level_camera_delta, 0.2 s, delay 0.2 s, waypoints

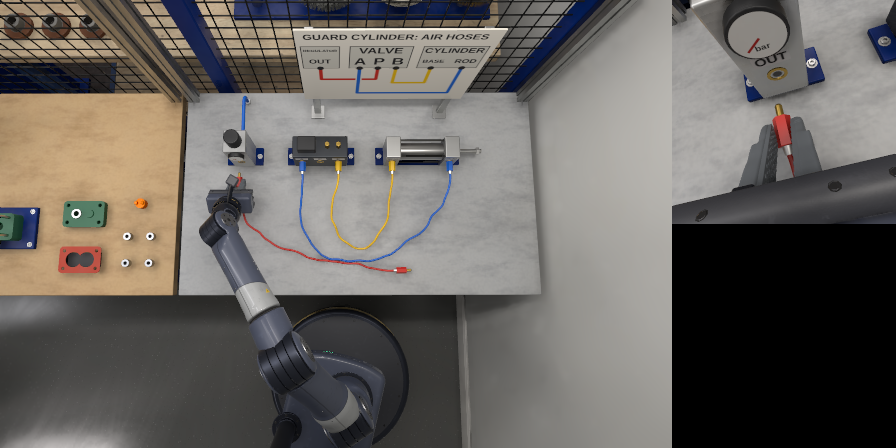R -272 1070 256, -1 75 66, 100 0 1, 16. Base. Camera 1125, 0 99 13, 100 0 0

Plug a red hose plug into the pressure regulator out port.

R504492512500500500484 B501500500
